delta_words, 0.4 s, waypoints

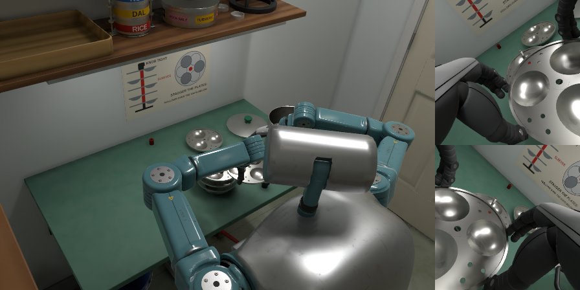R 202 856 1043, -10 99 -12, -76 0 65, 71, tips 12 3 124, 20 89 125, 4 88 125. L 98 856 935, 11 99 10, 68 0 -73, 59, tips 12 -11 125, 20 -85 125, 4 -85 125. Base. Camera 1042, 4 62 78, 100 -6 0

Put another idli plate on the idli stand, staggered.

R left 37 up 3 away 35 tipnear 1 ccw 1 close 3t505502500i501498500m500500500 L left 32 up 4 away 37 ccw 1 open 4t503502500i501499500m500498500 B500500500
